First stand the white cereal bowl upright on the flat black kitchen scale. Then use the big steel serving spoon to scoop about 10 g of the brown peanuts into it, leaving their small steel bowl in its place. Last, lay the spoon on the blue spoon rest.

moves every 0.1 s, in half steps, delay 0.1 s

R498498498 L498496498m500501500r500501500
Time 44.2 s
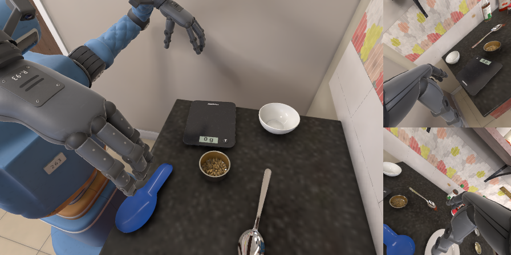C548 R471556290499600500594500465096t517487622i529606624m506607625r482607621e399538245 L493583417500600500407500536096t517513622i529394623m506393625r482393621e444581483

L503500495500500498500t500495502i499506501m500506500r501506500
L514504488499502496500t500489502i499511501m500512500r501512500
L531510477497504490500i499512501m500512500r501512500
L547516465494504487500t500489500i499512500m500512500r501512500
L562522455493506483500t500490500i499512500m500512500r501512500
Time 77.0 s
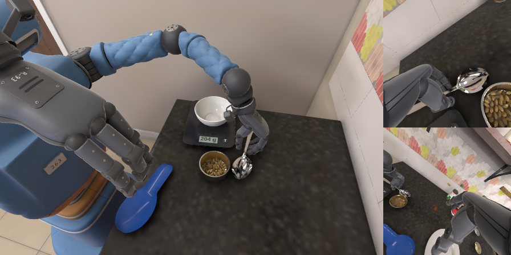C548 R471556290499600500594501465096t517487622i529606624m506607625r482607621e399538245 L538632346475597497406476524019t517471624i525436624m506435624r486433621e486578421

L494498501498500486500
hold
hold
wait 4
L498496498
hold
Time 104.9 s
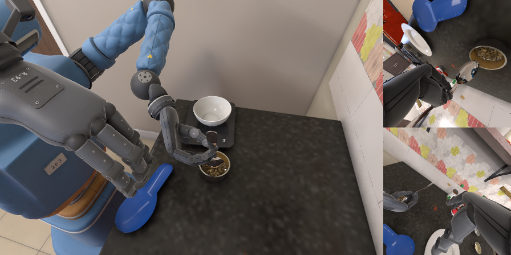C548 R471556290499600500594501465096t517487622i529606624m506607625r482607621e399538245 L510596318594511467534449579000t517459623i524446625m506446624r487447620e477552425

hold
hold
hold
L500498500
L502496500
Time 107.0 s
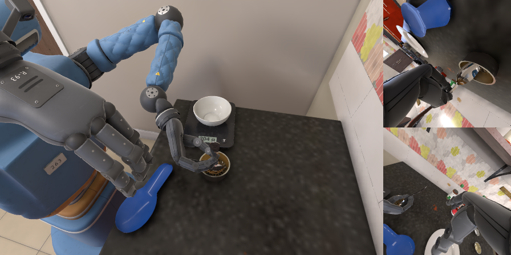C548 R471556290499600500594500465096t517487622i529606624m506607625r482607621e399538245 L511609322594510467533454582000t516460623i524447625m506447624r487447620e482566428

L500502514512500498500
L500502514512500498500
L500500512512500498500
L500500512512500498500
L501502510512500496500
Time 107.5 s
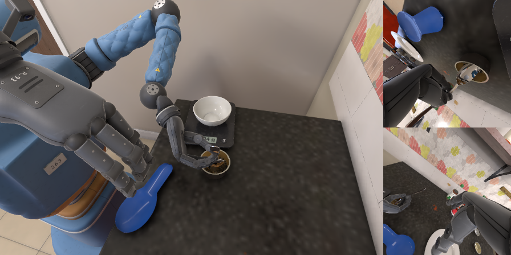C548 R471556290499600500594501465096t517487622i529606624m506607625r482607621e399538245 L512610325594512468533445577000t516460623i524447625m506447624r487447620e480561429

L498504502518500495500
L497504494522500497500e488460461
L497504492521500495500
L497508490523498495500
L493510483527498494500t504472487m500507497
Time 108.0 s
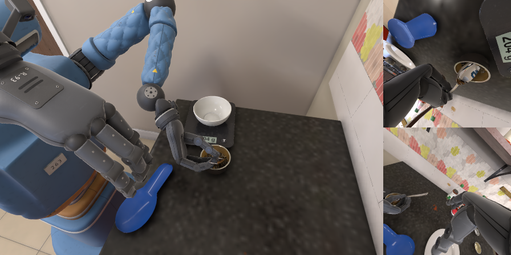C548 R471556290499600500594501465096t517487622i529606624m506607625r482607621e399538245 L512612325595514471530430565000t516460623i524447625m506447624r487447620e478553422

L493512477529500494500
L495514477531500493500e492488432
L495516477532500495500e497500436
L493520479532500495500e495502438
L493520481531500493500e497512438
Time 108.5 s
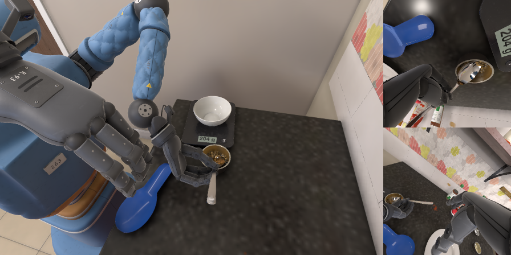C548 R471556290499600500594500465096t517487622i529606624m506607625r482607621e399538245 L511617319596517476526413542000t516460623i524447624m506447624r487447620e475547405

L493522483531500493500e504526443
L493518483531500493500e507532449
L496512484531500493500e503530449
L496508486529500494500e501530451
L494506487529500494500e502532457
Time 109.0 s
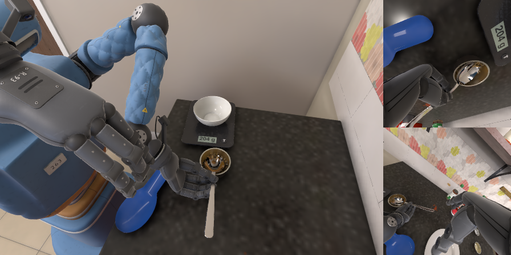C548 R471556290499600500594500465096t517487622i529606624m506607625r482607621e399538245 L510623314597518481520403513000t516460623i524447624m506447624r487447620e474552389

L494504487529500494500e502536457
L496504484527500494500e498532456
L496500484527500494500e492526457
L496498484529500494500e489528455
L496496488529500494500e492532461
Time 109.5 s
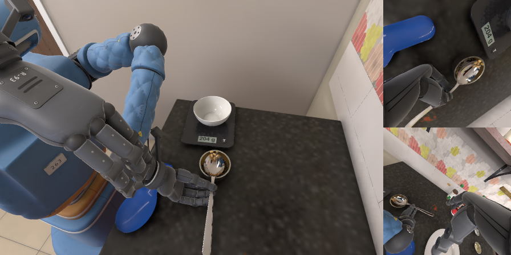C548 R471556290499600500594501465096t517487622i529606624m506607625r482607621e399538245 L509624309597517486515402485000t516460623i524447624m506447624r487447620e473559378

L497490494527500494500e495532468
L498488500520500495500e499526480
L498494502510500499500
hold
hold
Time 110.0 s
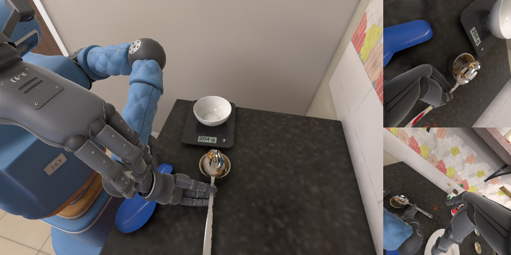C548 R471556290499600500594501465096t517487622i529606624m506607625r482607621e399538245 L509623308598517489512406467000t516460623i524447625m506447624r487447620e472565371

hold
hold
hold
L501496504
hold
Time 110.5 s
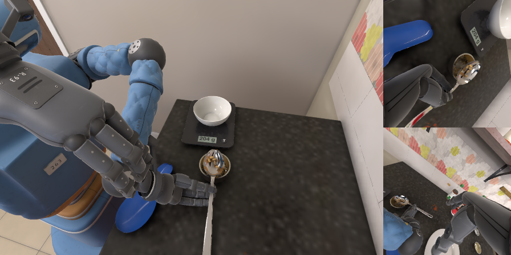C548 R471556290499600500594500465096t517487622i529606624m506607625r482607621e399538245 L509623308598517489512406467000t516460623i524447625m506447624r487447620e472565371

L499496504
hold
hold
L499486504
L499474506e507504509
L500462516500496498500e513506518
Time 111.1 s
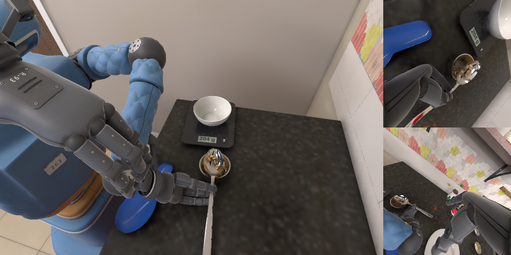C548 R471556290499600500594501465096t517487622i529606624m506607625r482607621e399538245 L509622308598517489512406467000t516460623i524447625m506447624r487447620e472564372

L504456530498494500500e508484525
L509452547496490501500e505466536
L511452563494486501500
L513458575494484501500
L514462583494484501500
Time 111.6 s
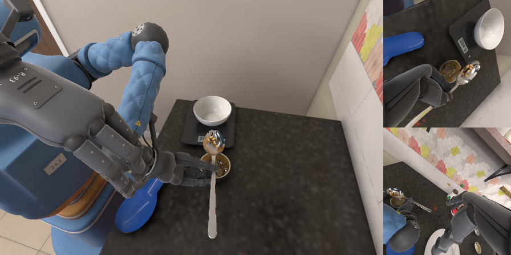C548 R471556290499600500594501465096t517487622i529606624m506607625r482607621e399538245 L511611319598517496515405471000t516460623i524447625m506447624r487447620e475559381

L515470587494482501500
L515478589494482499500
L515484587494482499500e508488570
L515490587494480499500
L514500583494482499500
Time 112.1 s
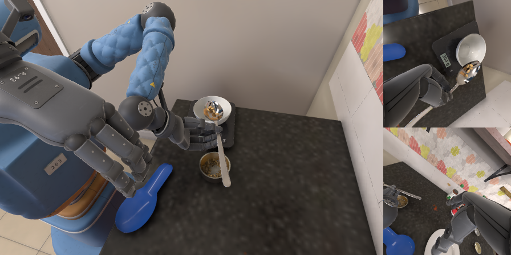C548 R471556290499600500594500465096t517487622i529606624m506607625r482607621e399538245 L515604343598517510519404480000t516460623i524447625m506447624r487447620e478554401

L513514573492486501500
L509514549485494510500
L504510526479500519500
L500502512473504524500
L499496510468508529500t505472487
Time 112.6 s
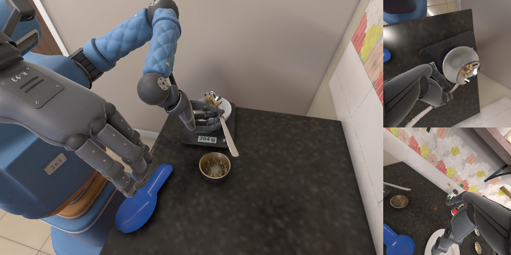C548 R471556290499600500594501465096t517487622i529606624m506607625r482607621e399538245 L518607359595526517527404494000t516460623i524447625m506447624r487447620e480557419

L501494510466510531500
L504494512468510531500
L503494510472512532500
L501492510475516534500
L503490510479520535500
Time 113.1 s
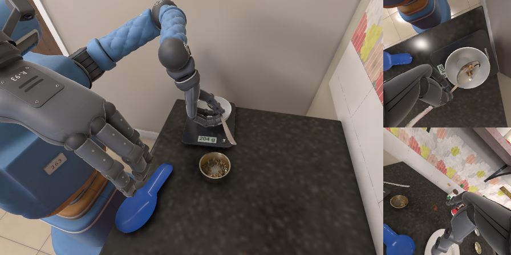C548 R471556290499600500594500465096t517487622i529606624m506607625r482607621e399538245 L519608361583555496555418517000t517460623i524447625m506447624r487447620e479564437

L503490510483522535500
L503492508483524535500
L505492507483524535500
L505492507485524535500
L505492507485524535500
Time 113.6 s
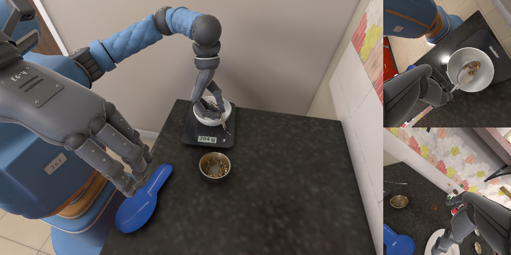C548 R471556290499600500594500465096t517487622i529606624m506607625r482607621e399538245 L519607363556576468583446515000t517460623i524447625m506447624r487447620e479571443

L505492505483524537500
L505494505485524537500
L505494505484522533500
L503494506486520530500
L503496504489516524500
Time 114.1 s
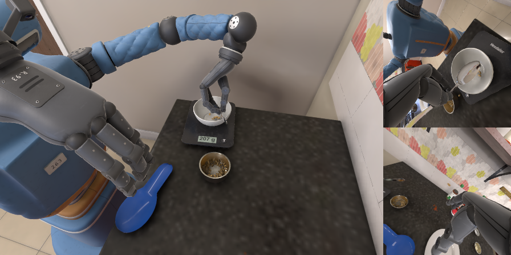C548 R472556290499600500594500465096t517487622i529606624m506607625r482607621e399538245 L520606364518583447598479500000t517460623i524447624m506447624r487447620e483577436

L500498502492512517500
hold
hold
hold
L498496500500500500500
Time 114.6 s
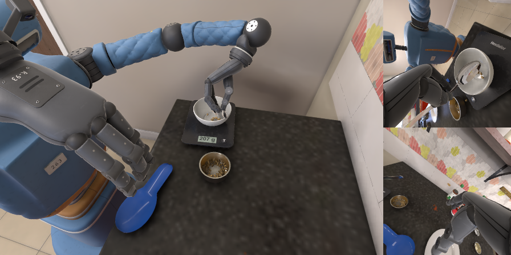C548 R471556290499600500594500465096t517487622i529606624m506607625r482607621e399538245 L520606364501580440599492492000t517460623i524447624m506447624r487447620e485580431

L498494500
L498482500e500486488
L496464499500500498500
L491446495495500495500
L489436492487500492500
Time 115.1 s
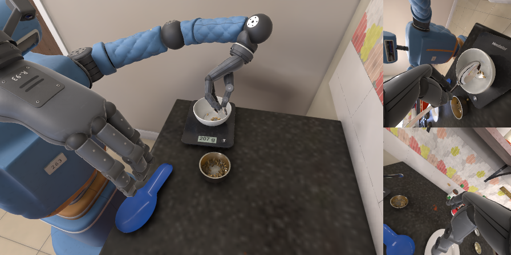C548 R471556290499600500594500465096t517487622i529606624m506607625r482607621e399538245 L520602364501580440599492492000t517460623i524447624m506447624r487447620e485577430

L481442482473500482500
L472454474462502473500
L465468469457504470500e482514559
L462480461455504470500e485532553
L461490453456506472500e493550535
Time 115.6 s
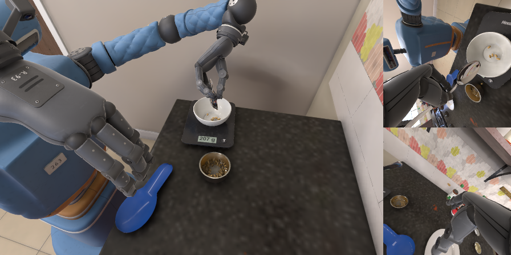C548 R471556290499600500594501465096t517487622i529606624m506607625r482607621e399538245 L515588358514559421596471495000t517460623i524447624m506447624r487447620e481576441

L462500445456510472500e499562520
L461510429458514474500e507574495
L462520417463518479500e516578467
L468528418472518486500e519572447
L478534430485516492500
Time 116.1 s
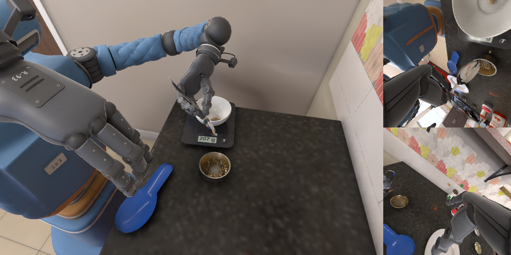C548 R471556290499600500594501465096t517487622i529606624m506607625r482607621e399538245 L505588339514520403585448502000t517460623i524447624m506447624r487447620e482593443

L487534453493512497500
L493528477498506500500
L495514493500502500500
hold
hold
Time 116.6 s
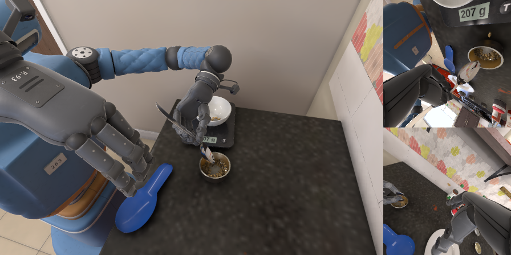C548 R471556290499600500594500465096t517487622i529606624m506607625r482607621e399538245 L502596328506512401584445499000t517460623i524447624m506447624r487447620e484602435

hold
L498498500
hold
L498498498
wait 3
L496496499e502494498
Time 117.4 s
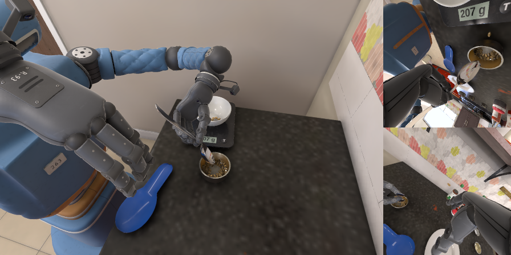C548 R471556290499600500594500465096t517487622i529606624m506607625r482607621e399538245 L502596328506512401584445498000t517460623i524447624m506447624r487447620e484602435

Le501480506
Le501470508
L498496502e499468510
Le499466508
Le499468506
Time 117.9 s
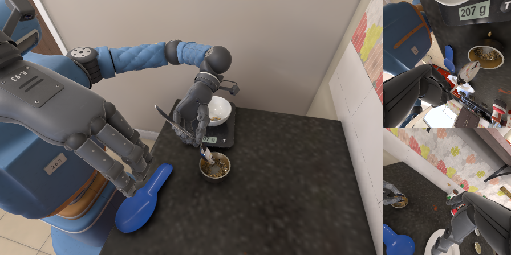C548 R471556290499600500594500465096t517487622i529606624m506607625r482607621e399538245 L502596328506512401584445499000t517460623i524447624m506447624r487447620e484596437

hold
hold
L501514496497504508500
L505528493494508517500e508554471
L505534495496506515500e504562473
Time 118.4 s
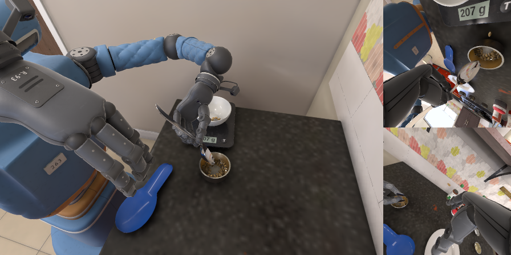C548 R471556290499600500594500465096t517487622i529606624m506607625r482607621e399538245 L502598327505511401585448498000t517460623i524447624m506447624r487447620e484593438

L504530499499500508500e500546484
L498524500e497534490
L496524501e497530492
L498524500498500500500e497528492
L500522500t503472487m500506497e497526492
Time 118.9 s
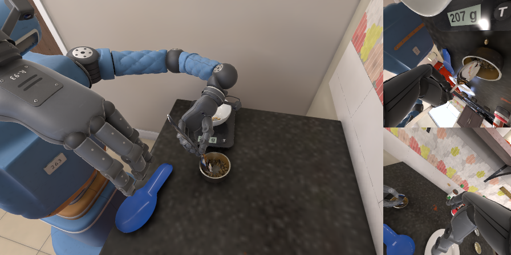C548 R471556290500600500594500465096t517487622i529606624m506607625r482607621e399538245 L503606327502510401589454497000t517460623i524447624m506447624r487447620e484605435

L504512501502500498500e498520488
L507504503503500493500e500514488
L511502505501500494500e500510488
L513502504501500494500e500510488
L511500505501500494500e502512486
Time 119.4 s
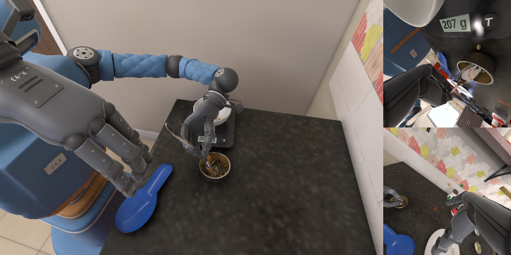C548 R471556290499600500594500465096t517487622i529606624m506607625r482607621e399538245 L505610327502510400587451497000t516461623i524448624m506447624r487446620e483610433

L511500505501500494500e500514486
L511500505501500494500e500512486
L509500505503500492500e500512486
L503502504502500488500e499512490
L496504501504500483500
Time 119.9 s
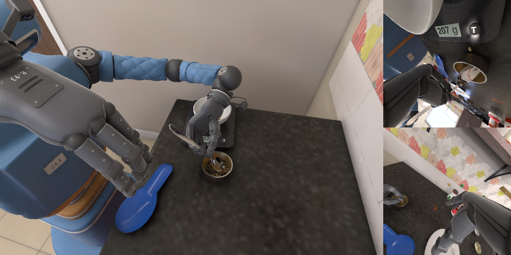C548 R471556290499600500594500465096t517487622i529606624m506607625r482607621e399538245 L509611329502511401584445496000t516461623i524448624m506447624r487446620e483613430

L492504499503500479500e497512496
L492506499503500479500t505471486i498519490e497516494
L486508498504500475500e496510503
L477510497506500471500e497502510
L473514496506500469500e496500515
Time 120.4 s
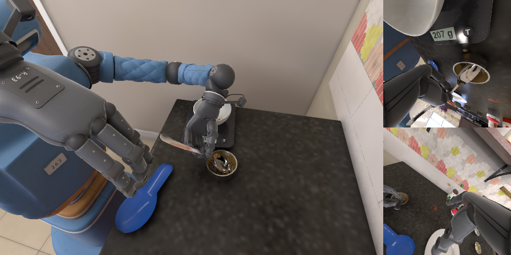C548 R472556290499600500594501465096t517487622i529606624m506607625r482607621e399538245 L507613328505514401571430494000t516460623i524448624m506447624r487447620e482616431

L473514496506500469500
L475516497508500469500
L477518497508500469500
L479520495505500467500
L481522497506500469500
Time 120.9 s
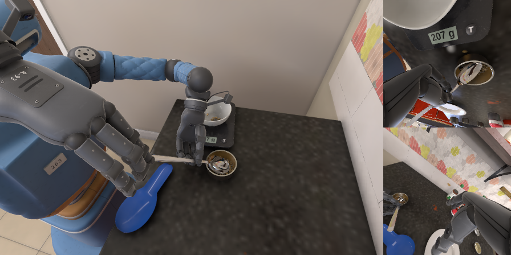C548 R471556290499600500594500465096t517487622i529606624m506607625r482607621e399538245 L501619327510518402547413489000t516460623i524448624m506447624r487447620e481615435

L482516499506500469500
L481508497506500471500
L481504497506500475500
L483500496505500477500
L481494497504500483500
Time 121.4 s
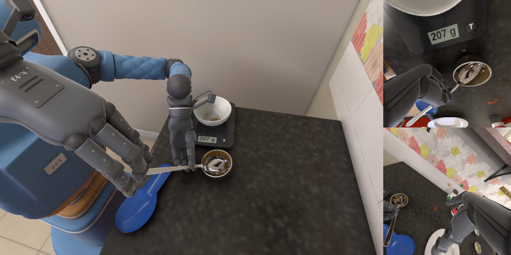C548 R471556290499600500594501465096t517487622i529606624m506607625r482607621e399538245 L497623326516520403520403483000t516460623i524448624m506447624r487447620e480615437

L479492497502500488500
L479494497503500481500
L479494497506502473500
L481490497508500469500
L488484498506500469500
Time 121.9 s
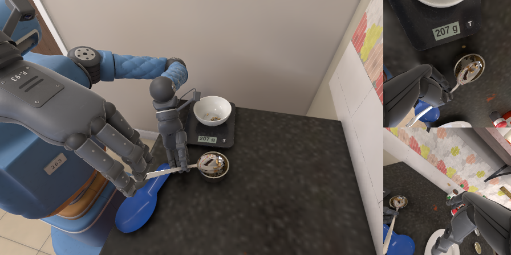C548 R471556290499600500594500465096t517487622i529606624m506607625r482607621e399538245 L492623325519520404501402480000t516460623i524448624m506447624r487447620e481614435

L494488499503500479500
hold
hold
hold
hold
